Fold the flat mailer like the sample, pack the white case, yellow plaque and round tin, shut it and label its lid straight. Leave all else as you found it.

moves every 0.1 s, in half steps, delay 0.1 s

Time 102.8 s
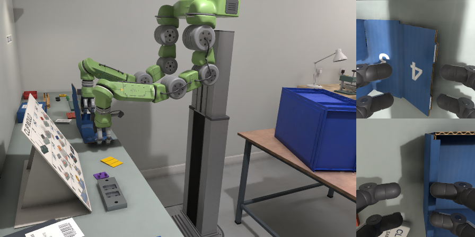C516 R382608617496600497546499411028t519478630i518522630m482523630r482478630e452565650 L420613544483593534541538417048t518532631i518468631m482468631r482532631e498555560

hold
hold
hold
L498526501495498497500
L494548507489498493500
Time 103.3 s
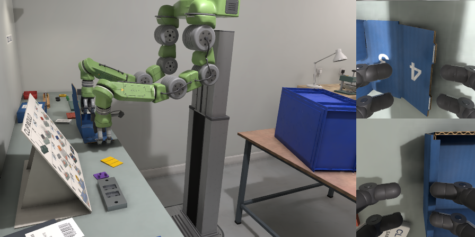C516 R382608617496600497546499411028t519478630i518522630m482523630r482478630e452565650 L420614543483593533541538417048t518532631i518468631m482468631r482532631e498556560

L489538520495498497500
L484512533503500503500
L481490537511500507500
L483474537517500508500
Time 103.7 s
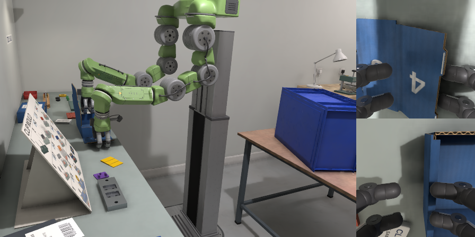C516 R382608617496600497546499411028t519478630i518523630m482523630r482478630e452565650 L417620548484593532542536417048t518532631i518468631m482468631r482532631e497558561

L484458533520500511500
Ri500518509 L484448531524500512500
L482442533528500513500
L481444537531500516500
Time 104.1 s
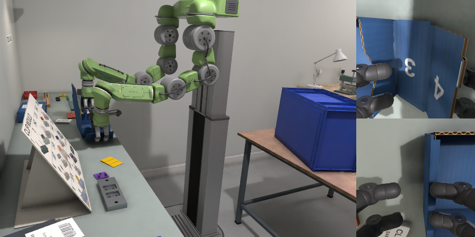C516 R382608617496600497546499411028t519478630i518522630m482523630r482478630e452565650 L413610556477586545539551423048t518533631i518468631m482468631r482533631e497555561

L480450538533500516500
L480458538535500517500
Ri500519509 L481466537535500517500
L481474535533500516500t500498501
